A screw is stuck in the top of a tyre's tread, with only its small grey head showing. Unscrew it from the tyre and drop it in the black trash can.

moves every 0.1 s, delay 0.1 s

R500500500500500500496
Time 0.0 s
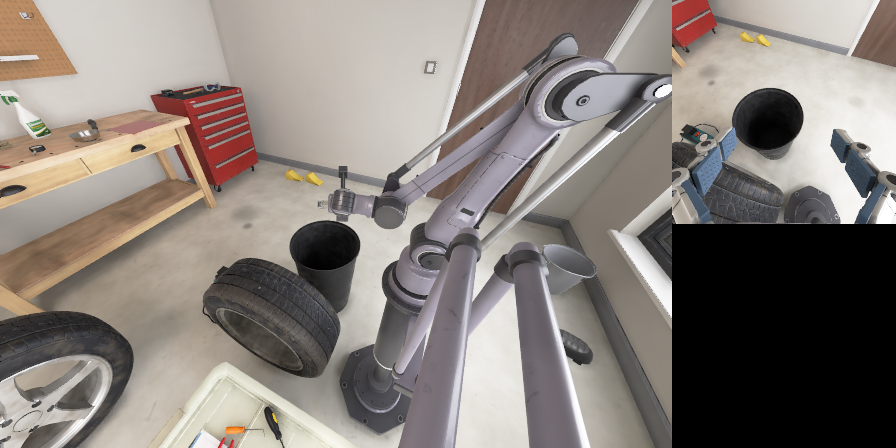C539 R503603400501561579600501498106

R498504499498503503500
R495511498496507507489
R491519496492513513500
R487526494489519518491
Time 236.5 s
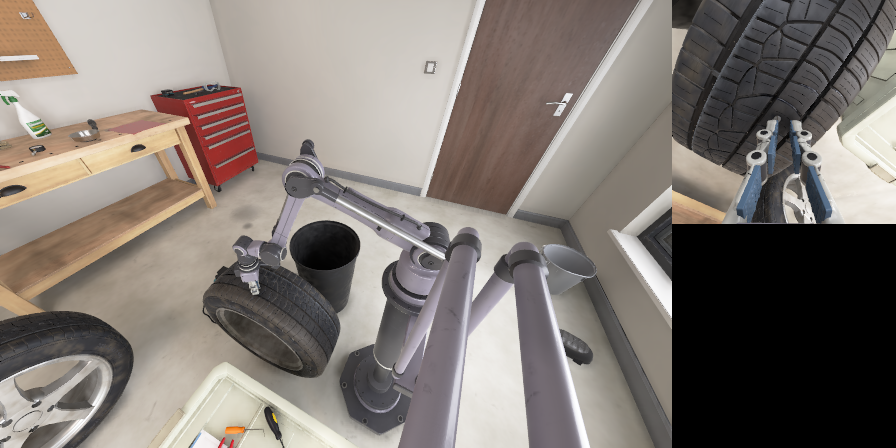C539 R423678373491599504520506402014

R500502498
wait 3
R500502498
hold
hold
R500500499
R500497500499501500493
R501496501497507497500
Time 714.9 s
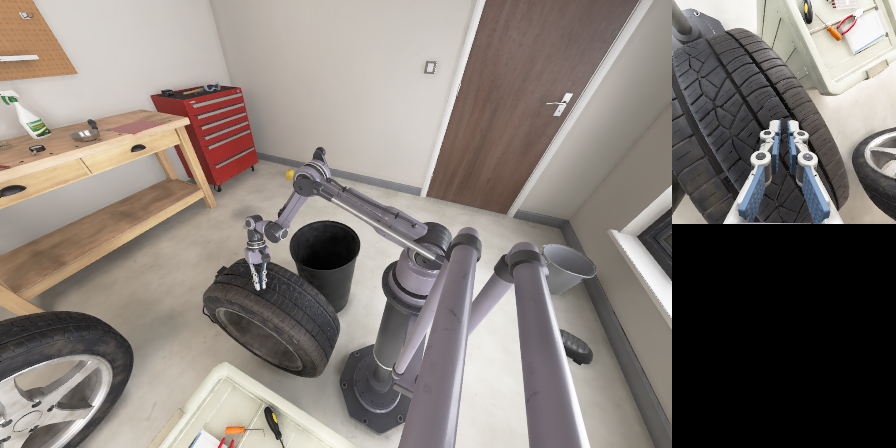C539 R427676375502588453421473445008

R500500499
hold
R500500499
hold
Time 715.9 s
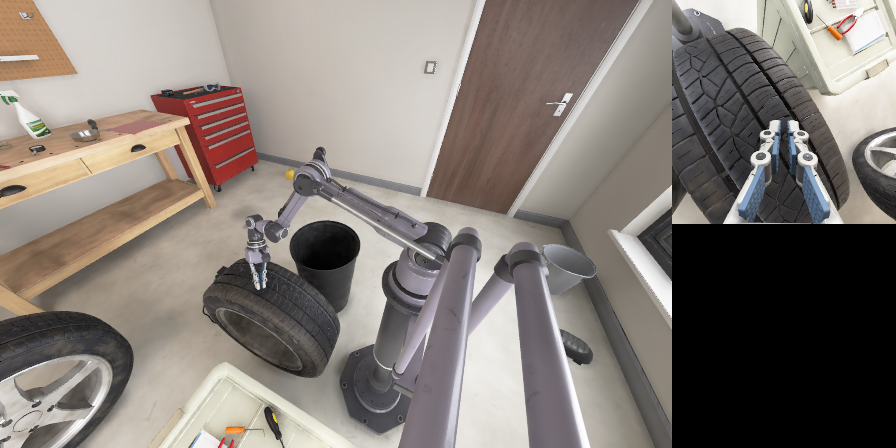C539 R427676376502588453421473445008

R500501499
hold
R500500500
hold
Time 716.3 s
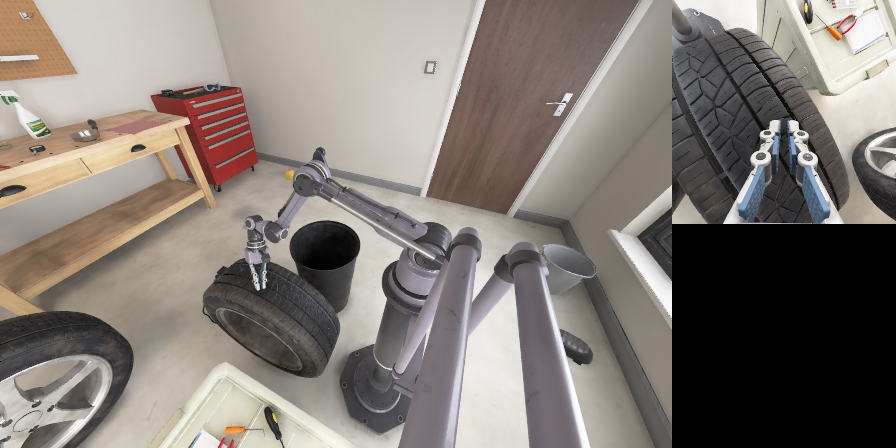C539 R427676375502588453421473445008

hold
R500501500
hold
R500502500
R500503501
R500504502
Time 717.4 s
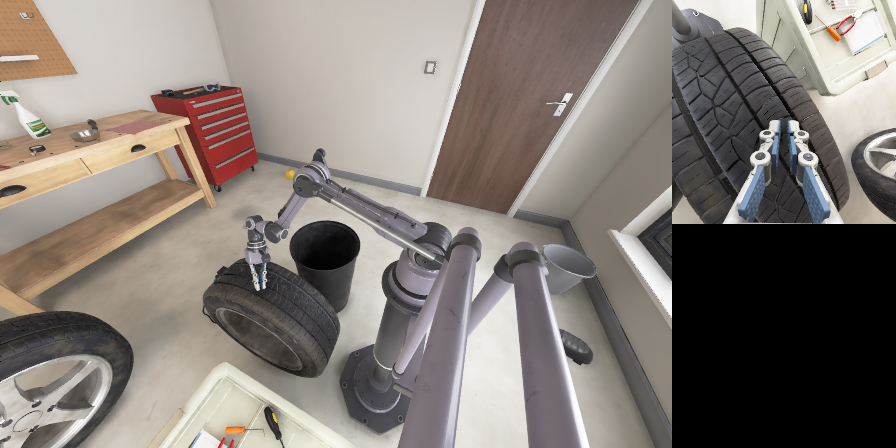C539 R427677376501588452421472445008

R500498500
R500497500
R500498500501500500495
hold
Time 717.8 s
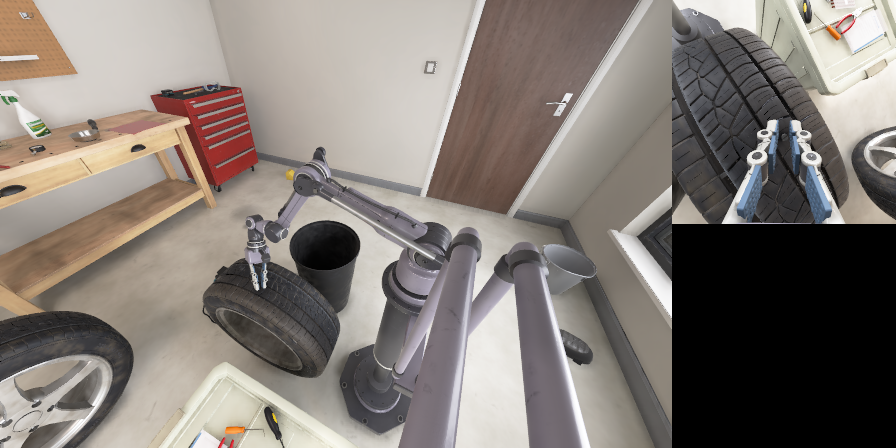C539 R427676376501588453421472446013

hold
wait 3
R501500501
R500500500
hold
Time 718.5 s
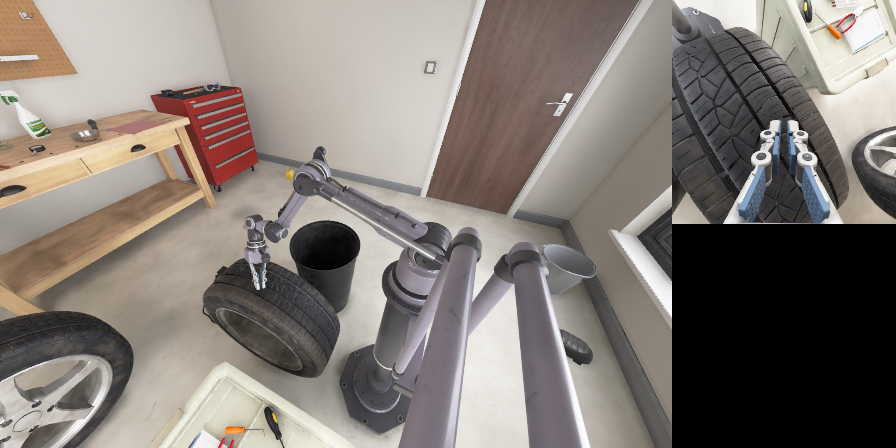C539 R427676376501589454421472446007

R499501499
hold
hold
hold
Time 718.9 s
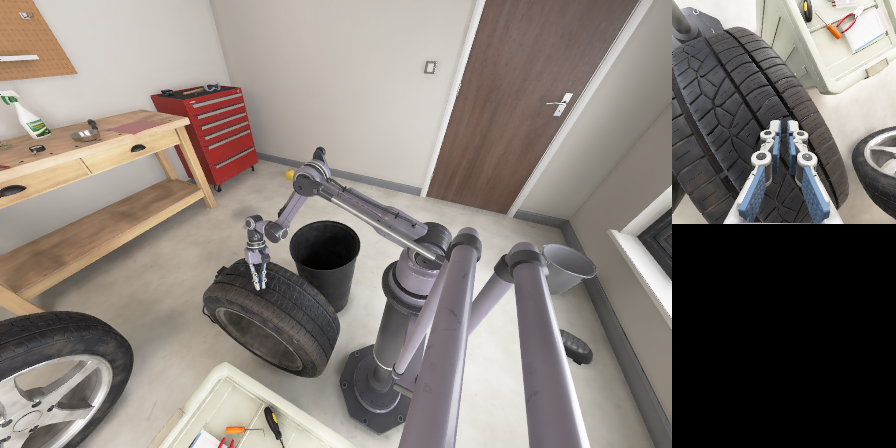C539 R427676376501589454421472446007

R501499501
hold
hold
R500501499
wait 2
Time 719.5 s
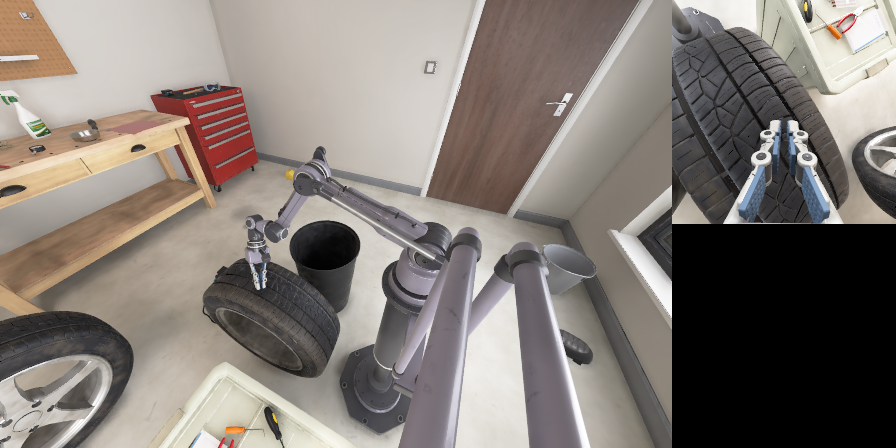C539 R427676376501589454421472446007

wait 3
R500501500
R500502500
R500503501
R500504501
R500505502
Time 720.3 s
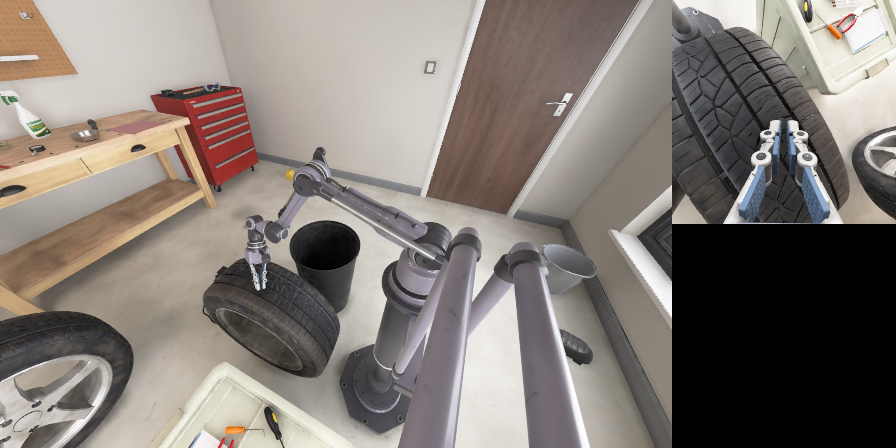C539 R427676376501589453421472446007

R500506502500500499500
hold
hold
R500502501
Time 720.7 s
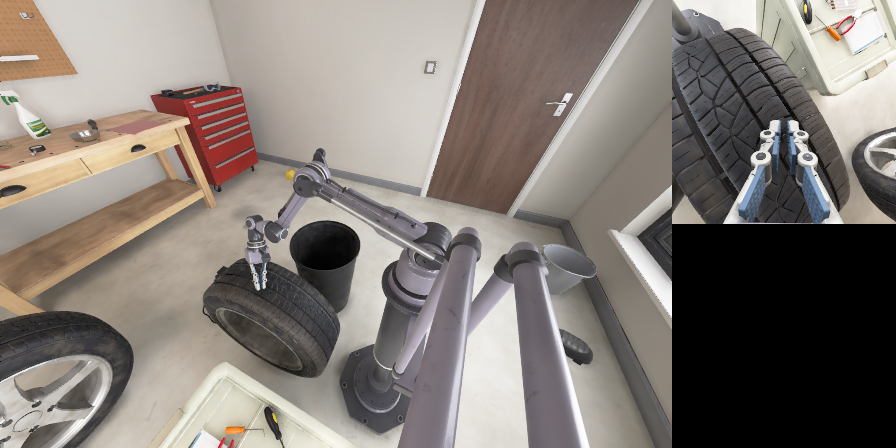C539 R427677376502588452421472446008

R500498500
hold
R500499499
hold
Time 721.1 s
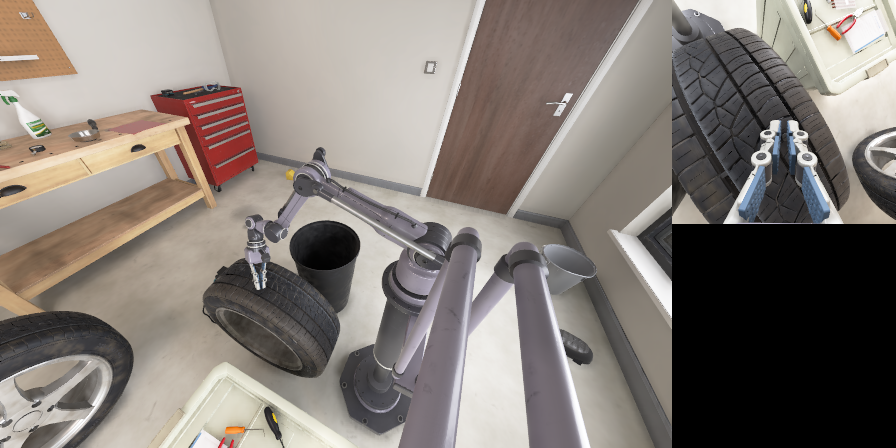C539 R427676376502588453421473446007

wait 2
R500501500
hold
R500501500
R500502500
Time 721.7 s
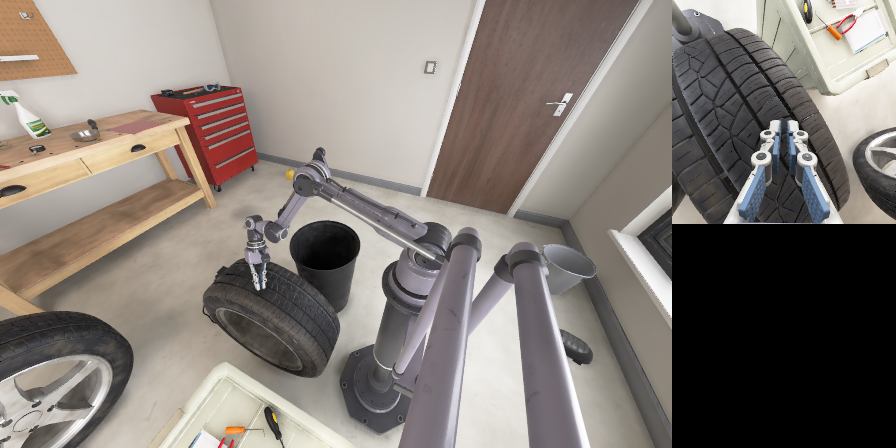C539 R427676376502588453421473446007

R500503501
R500504502
R500505502
R500506502
R500506502501500500500
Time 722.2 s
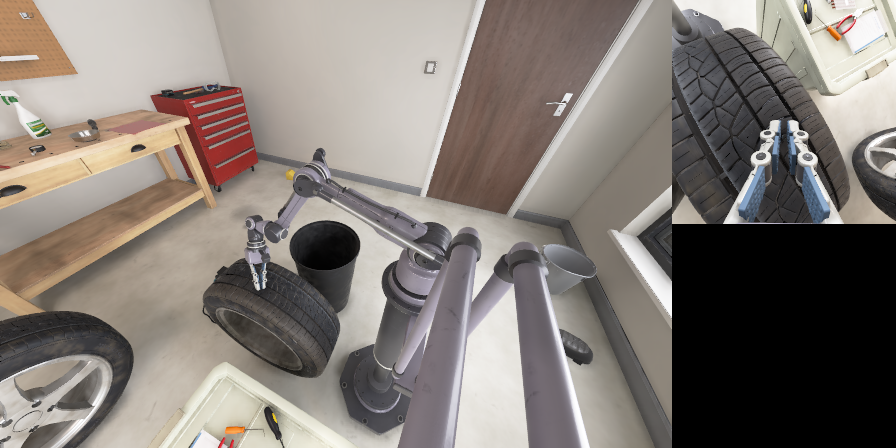C539 R427677376502588453421472446007

hold
hold
R500503501501500500505
R500501501
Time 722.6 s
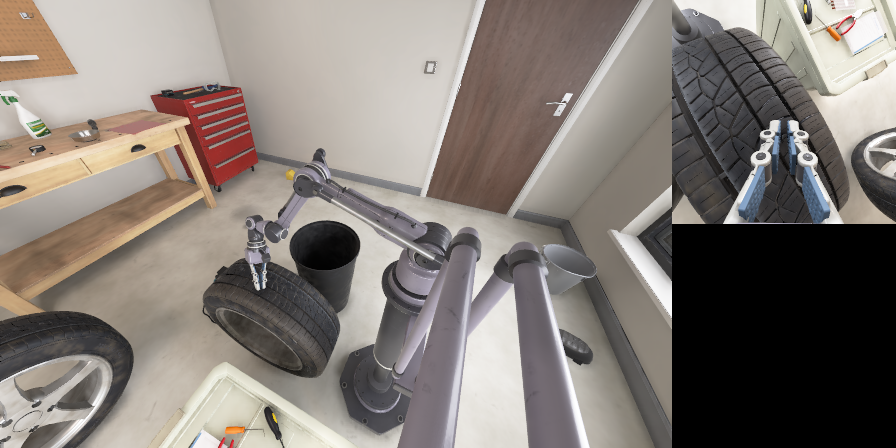C539 R427677376501588452421472445008

R499499500
R500497499
R501497499
R502497499
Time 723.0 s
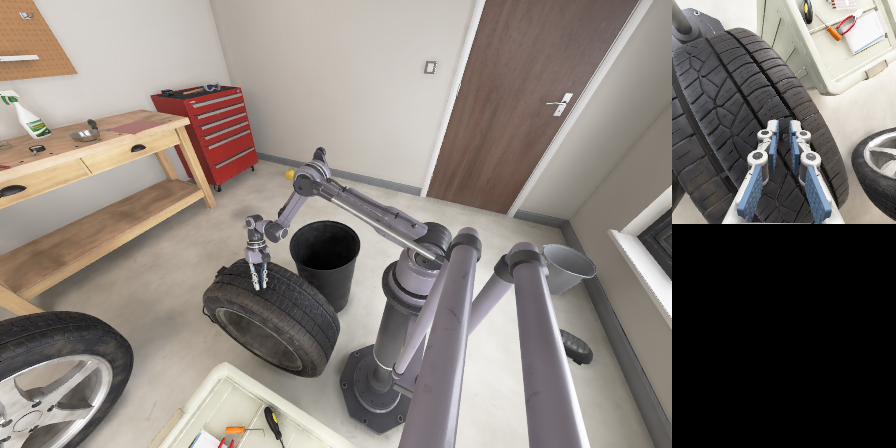C539 R427676376501588453421472445013

R502499499
R501501499
R500502500
hold
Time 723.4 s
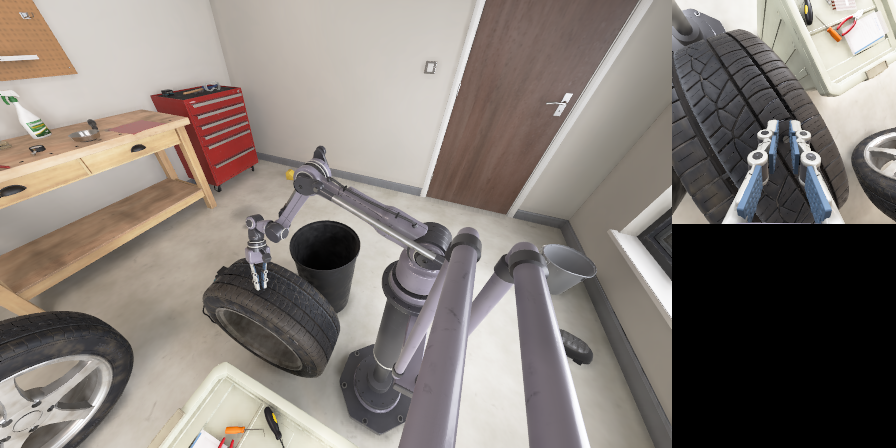C539 R428676375501588453421472445013

hold
hold
R500500500500501500496
hold
hold
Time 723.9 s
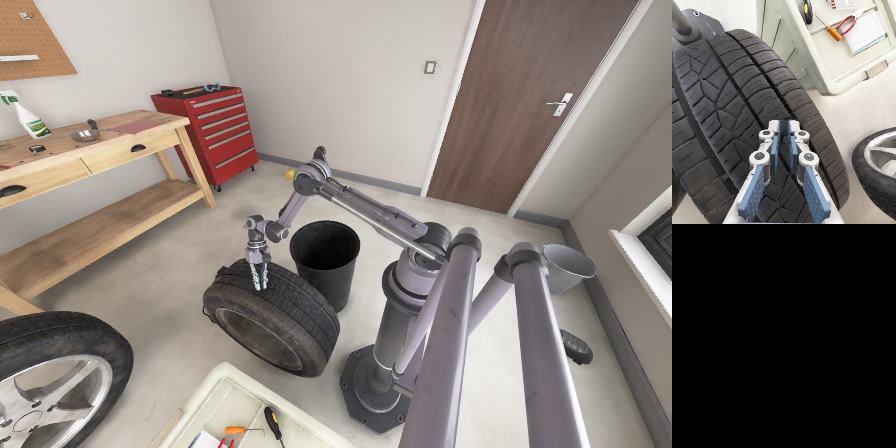C539 R428676375501588453421472446007

hold
R499499501
R498499502
R498500501
hold
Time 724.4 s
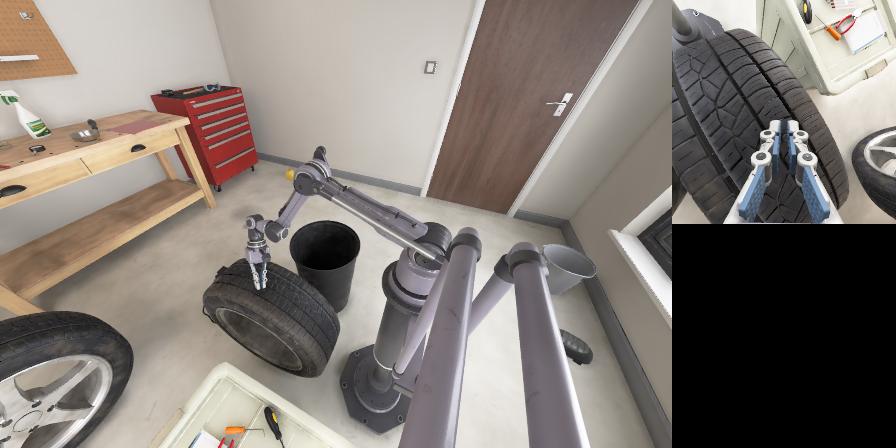C539 R427676376501588453421472446007

R499501499
hold
R500500499
hold
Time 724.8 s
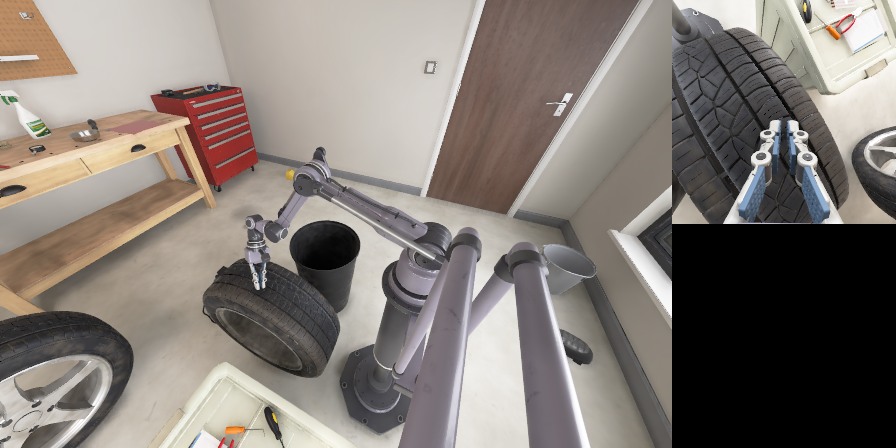C539 R427676376501588453421472446007

hold
R500500501
hold
R500500500
R500500499
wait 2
R500501500
R500502500
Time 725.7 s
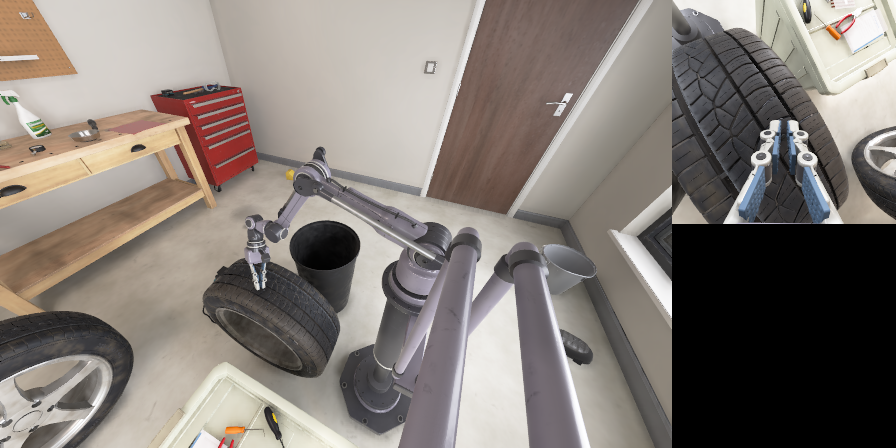C539 R427676376501588453421472446007

R500502500
hold
R500503501
R500504501
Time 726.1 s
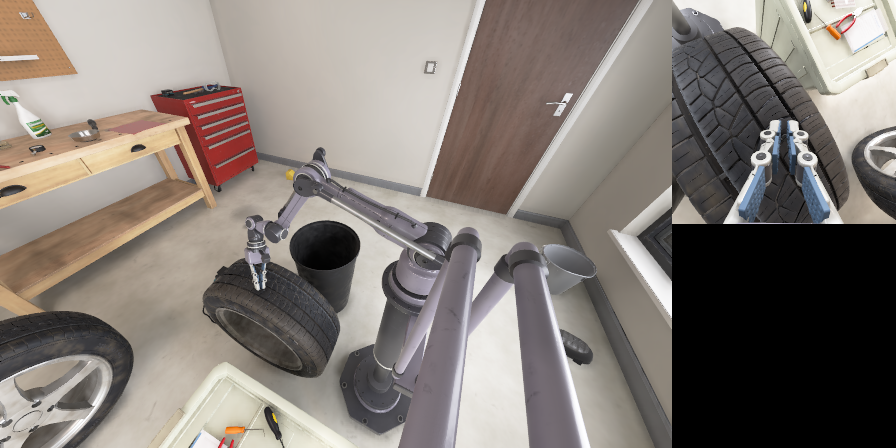C539 R427676376501588453421472446007

R500505502
R500505502
hold
hold
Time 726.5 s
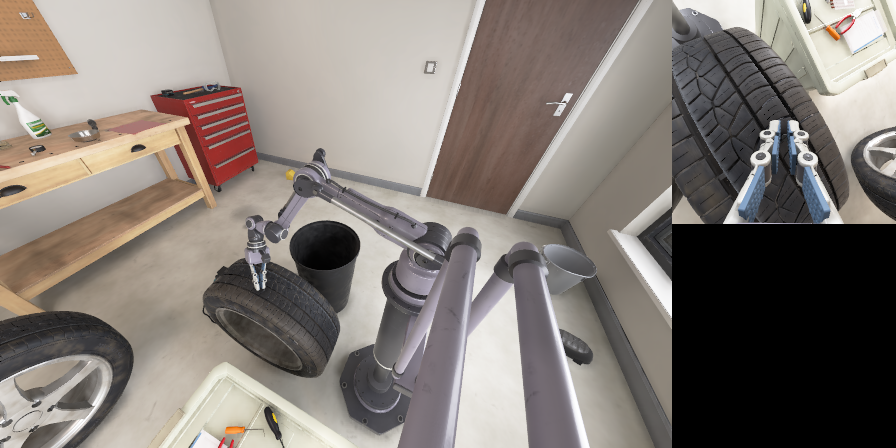C539 R427677376501588452421471446008

R500506502
R500507502501500499492
R500509502
R500510502
R501510502
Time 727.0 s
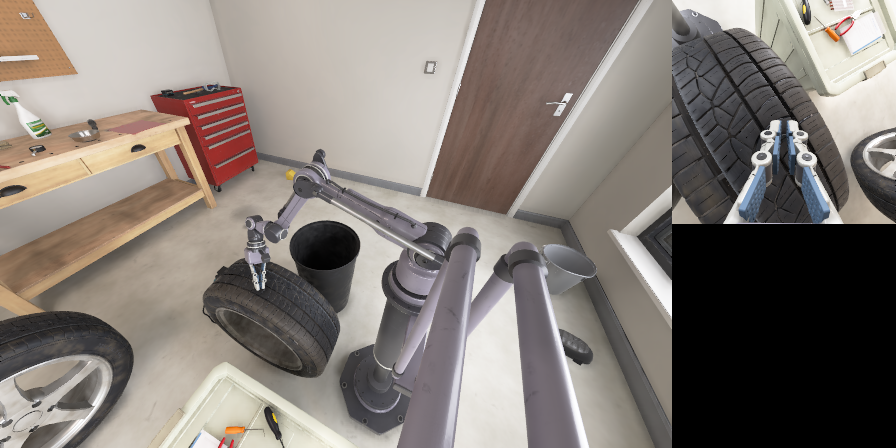C539 R426677376501587451421471446006

hold
hold
R501511502503493499500
R501511502504485498500
R501511503505482497500
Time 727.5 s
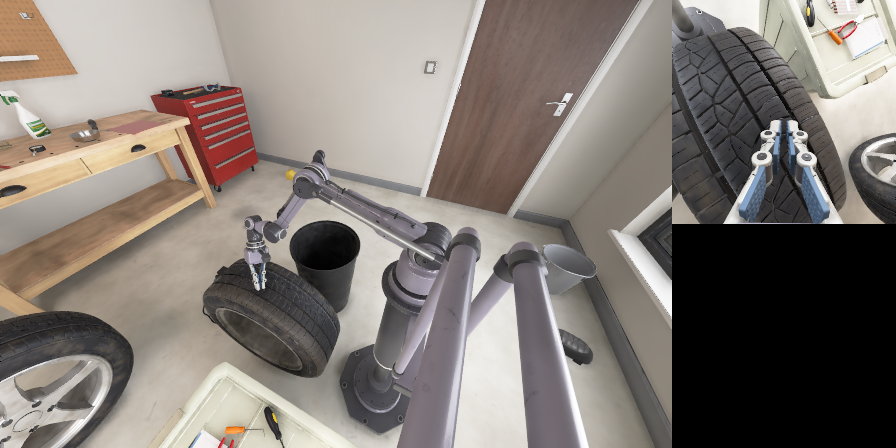C539 R426677376505588452425471440006

R501511503505482498500
R501511503503489499500
hold
hold
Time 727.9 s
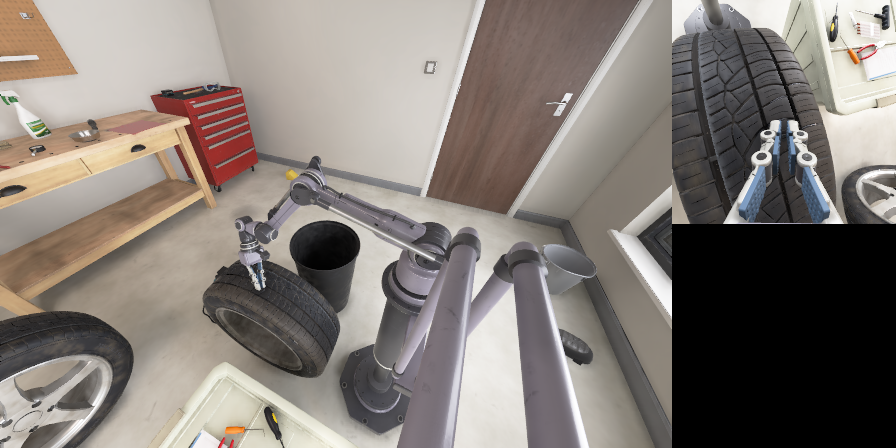C539 R426677376515589456438474426006

R501511502504492499500
R501511503504484499500
R501511503504481499500
R501511503504481499500
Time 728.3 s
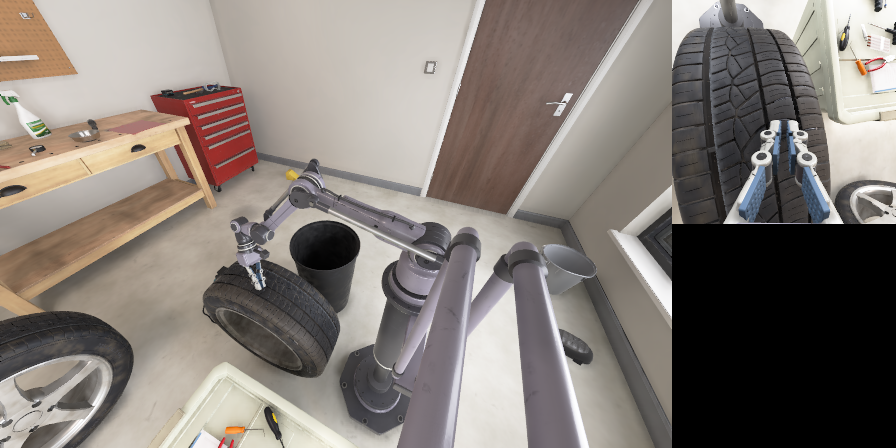C539 R426677376522589460450475417006

R501511503504481499500
R501511503504483499500
R501511503504489499500
R501511503503496500500
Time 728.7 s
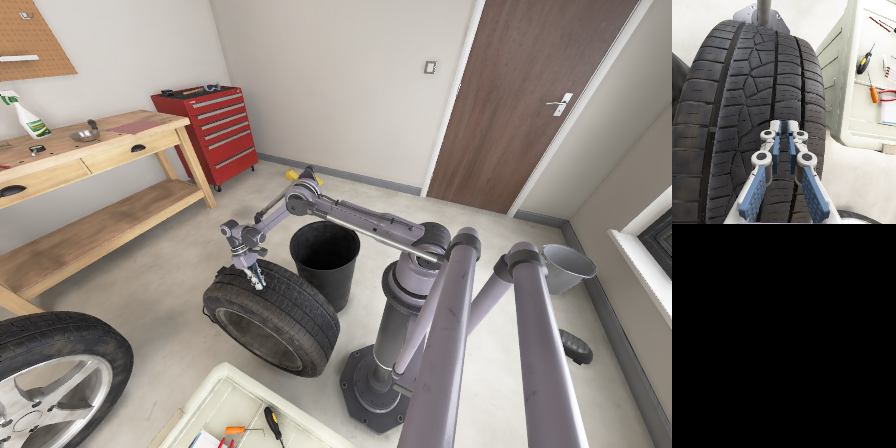C539 R426677376532590470473478406007

hold
hold
R501511503503492500500
R501511503504484500500
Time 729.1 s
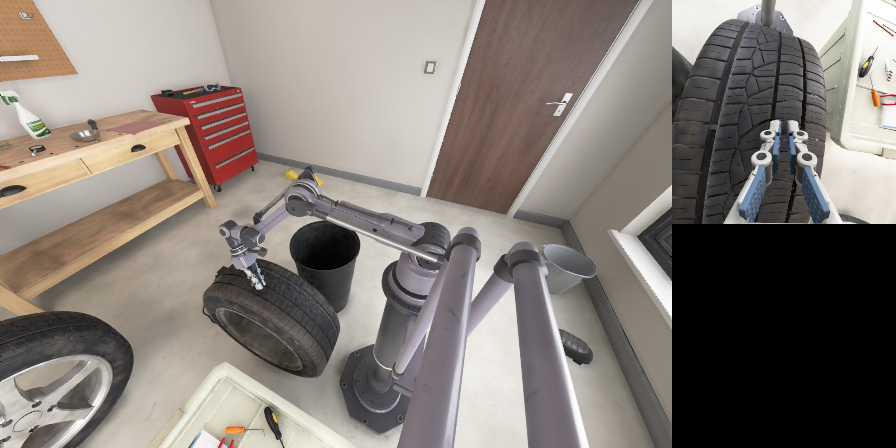C539 R426677377533590471476478406007

R500511503504481499500
R500511504504483499500
R500511503503489500500
R501511503
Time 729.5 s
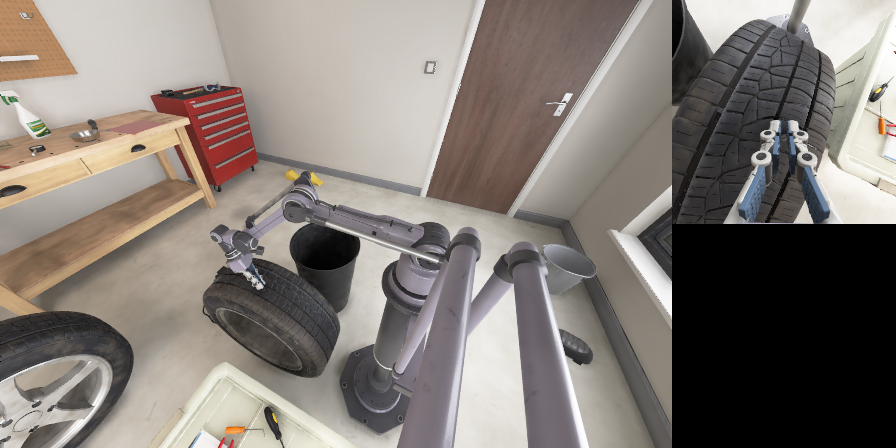C539 R426677377540590481498480402007

hold
hold
R500507502502500501510
R500503501502500501506
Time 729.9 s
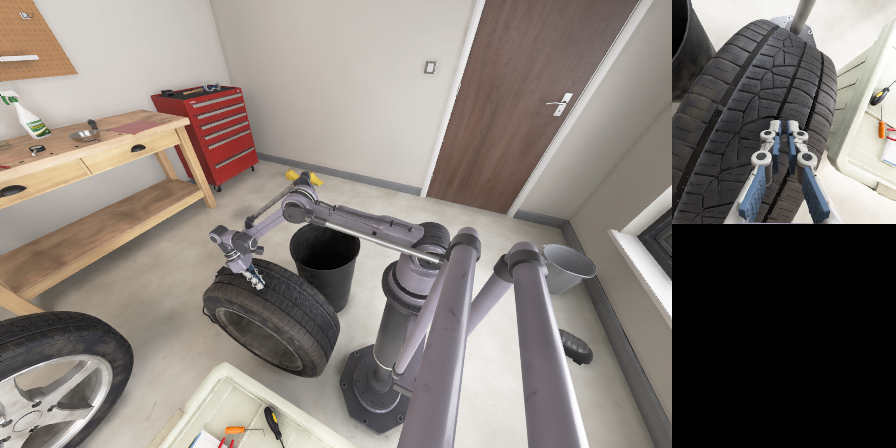C539 R426677377540590483501481402007

R500499499
R499495498
R501494500500505500500
R501495500499510501500
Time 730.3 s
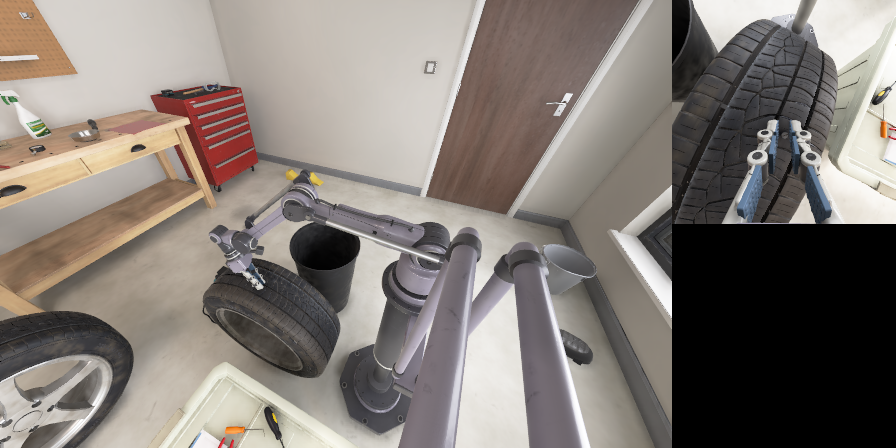C539 R426676377539591484500482402013

R501498501499513501500
R501500500499513501500
R501500501498513501500
R501500501498512500500
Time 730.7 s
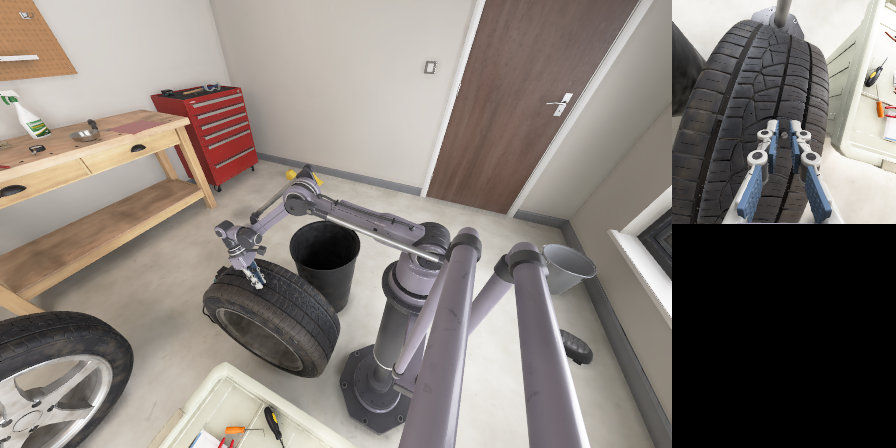C539 R426675377535591476484481403013

R501501500499507500500
R501502500
hold
R500501500
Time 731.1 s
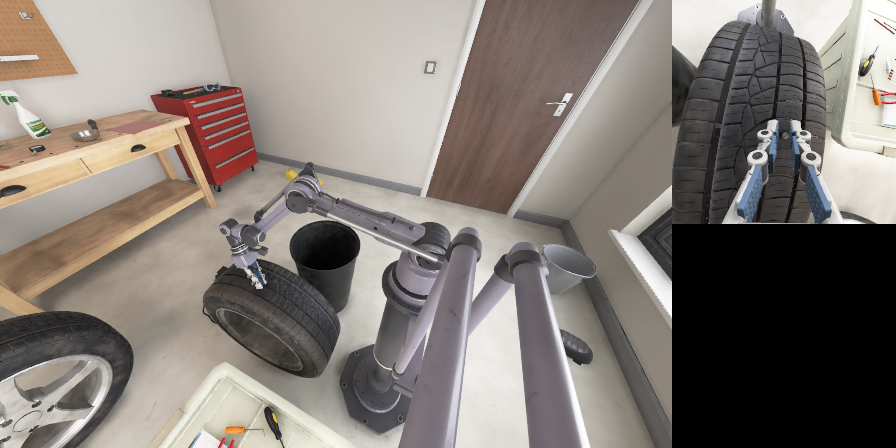C539 R427675377531590471473479406013

hold
hold
R500500500500500500496
hold
hold
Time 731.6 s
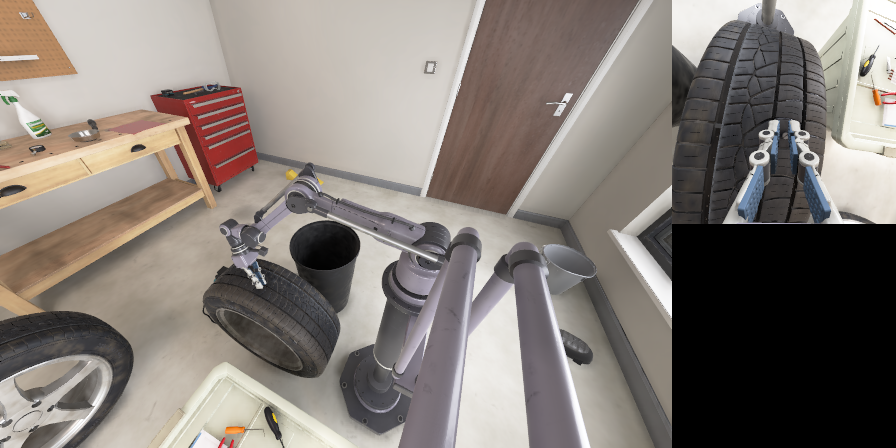C539 R427676377531590471473479406008

hold
hold
R500501499
R501502498500501500500
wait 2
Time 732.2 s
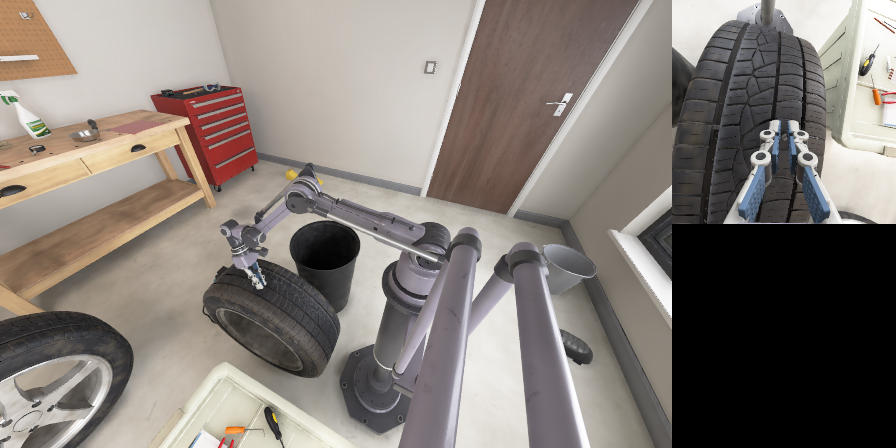C539 R427676376531590471473479406008

hold
R500501500
hold
R500501500
R500502501
R499503501
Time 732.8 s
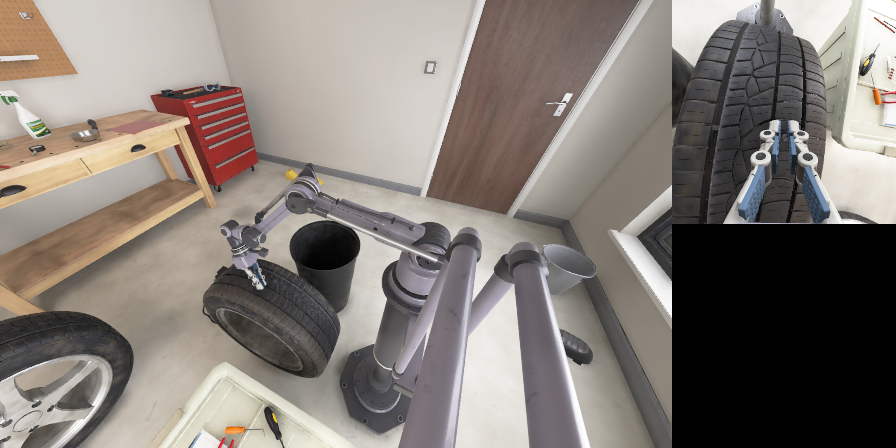C539 R427677376531590471473479406008

R499503501
R499504502
R499505502
hold
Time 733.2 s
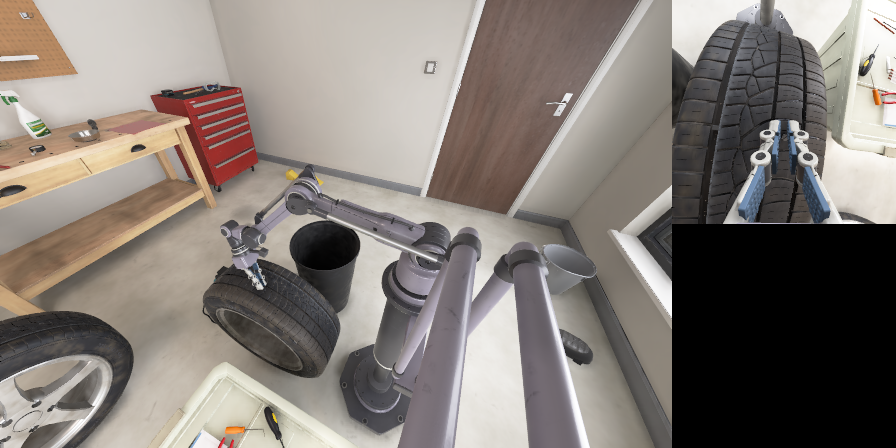C539 R427677377532590470473479406008

R499505502
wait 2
R499506502
R499507502501500501491
R499509502
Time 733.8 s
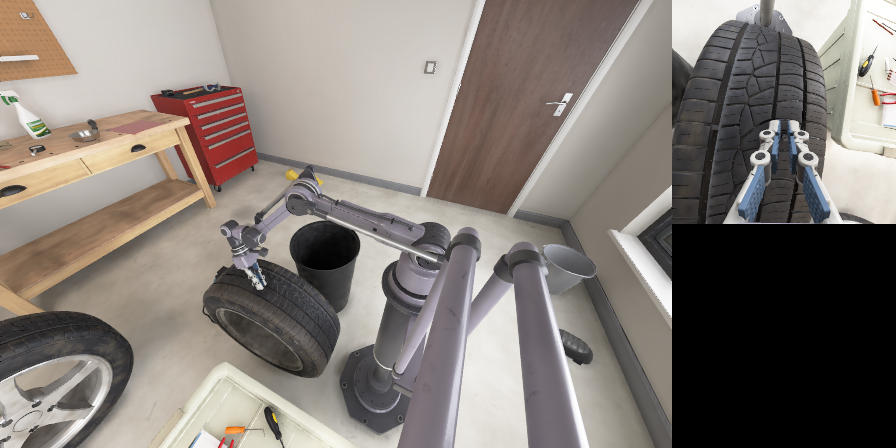C539 R427677377532590470473478406009

R499510502
hold
hold
hold
R500511502504493500500
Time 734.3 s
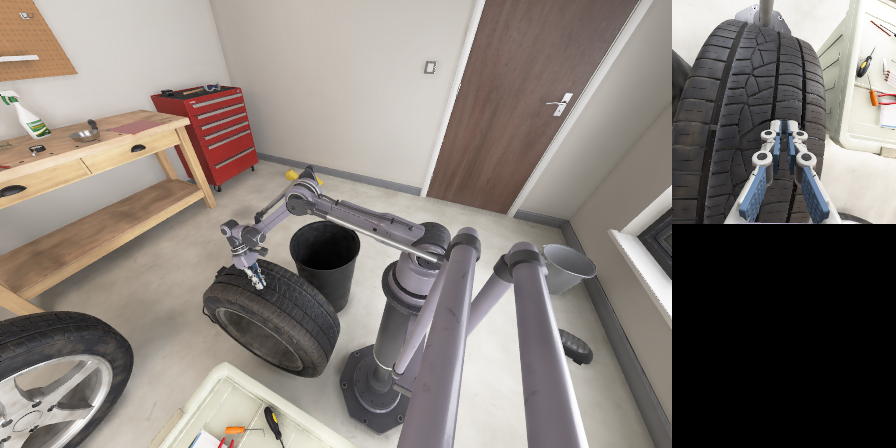C539 R427677377532590469473477406006

R500511503505485500500
R500511503504482500500
R499511503504481500500
R499510503505481500500
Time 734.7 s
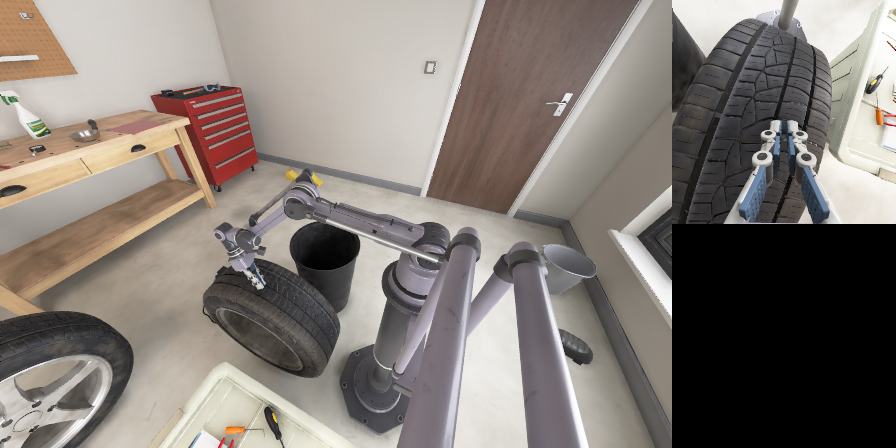C539 R426677377538590478493479402005

R499510503504483500500
R499511503503489500500
hold
hold
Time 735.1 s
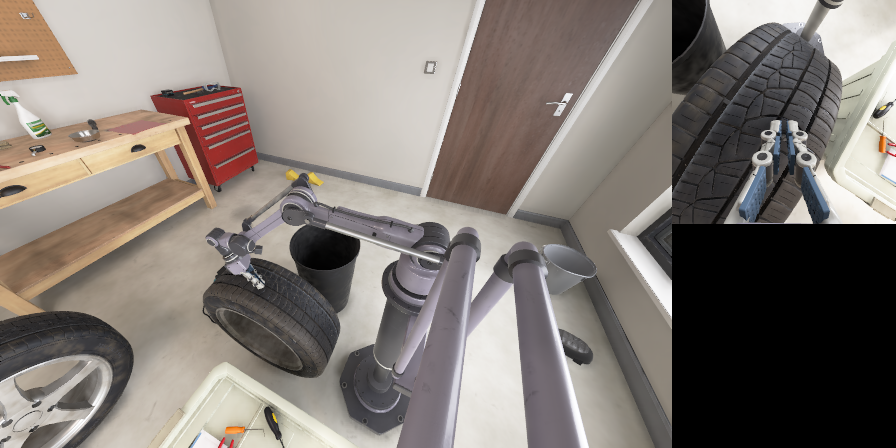C539 R426677377543590489513482403005

hold
R500511502503492502500
R499511503503484501500
R499511502503481500500
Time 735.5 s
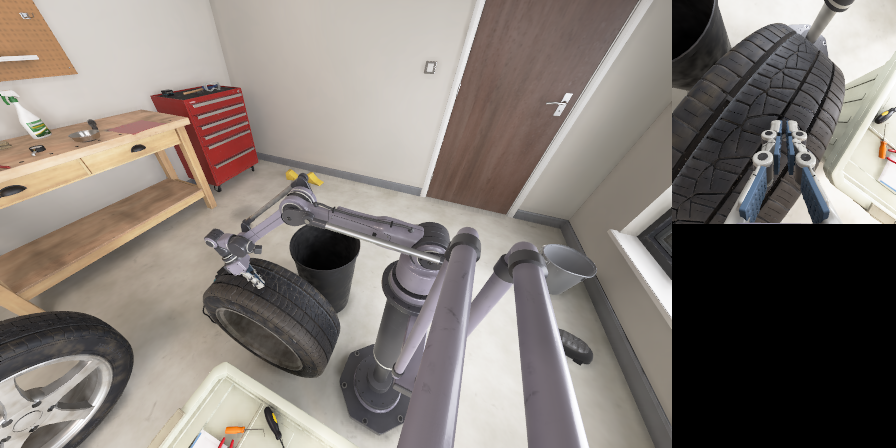C539 R426676377543590491517482403005

R499511502503481501500
R499512501503481501500
R499512501503482500500
R499512501502489501500
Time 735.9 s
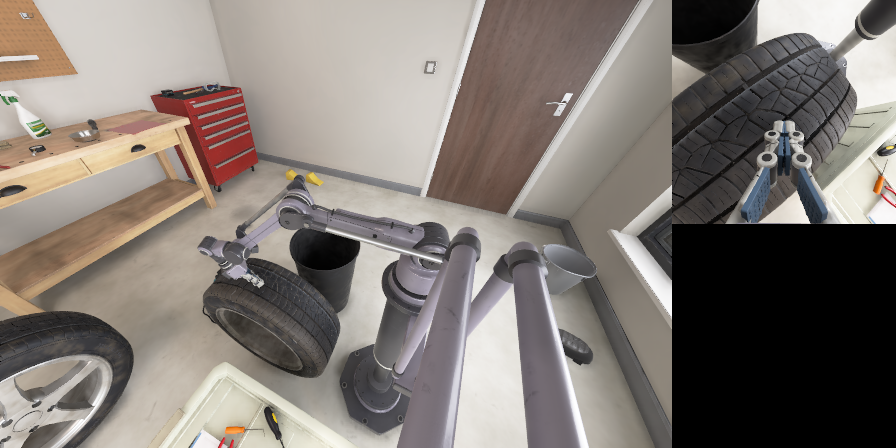C539 R425676378544589508546485413000

hold
hold
R499507500500500502510
R499502500500500502507
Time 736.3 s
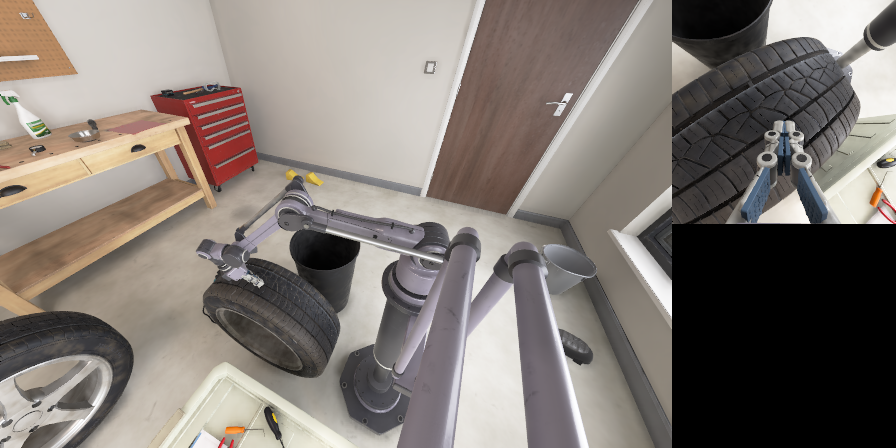C539 R425676378544589512552486416000

R500500499
R500497499500501500500
R501496499499507500500
R502497500498514501500
